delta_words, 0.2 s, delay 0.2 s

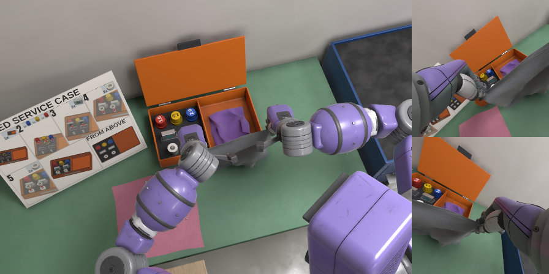R 158 1078 507, 0 100 4, -10 -4 99, 0, tips 14 42 126, 25 50 126, 7 52 126, -10 43 56. L -52 1079 454, -1 100 4, 24 4 -97, 0, tips 15 -40 125, 22 -49 125, 4 -47 125, -12 -47 121. Base. Camera 1300, -2 91 41, 100 3 0

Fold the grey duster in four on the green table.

R right 7 down 11 near 28 tipnear 1 ccw 2t503522492i496491497m499491496r500500500 L right 7 down 10 near 28 tipnear 1 open 1t502482493i498512495m501505498r500500500 B500500500
